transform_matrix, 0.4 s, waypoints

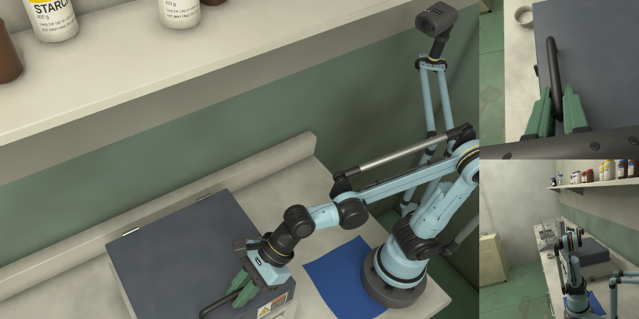R 354 241 225, 44 44 -78, 71 -70 1, 16. Camera 257 607 1066, 16 -64 -75, -97 -25 0
matrix: 0.547 0.712 0.440 0.354 0.559 -0.702 0.440 0.241 0.622 0.005 -0.783 0.225; gripper: 0.016

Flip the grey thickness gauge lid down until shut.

matrix: 0.553 0.712 0.434 0.353 0.561 -0.702 0.438 0.238 0.617 0.001 -0.787 0.225; gripper: 0.028
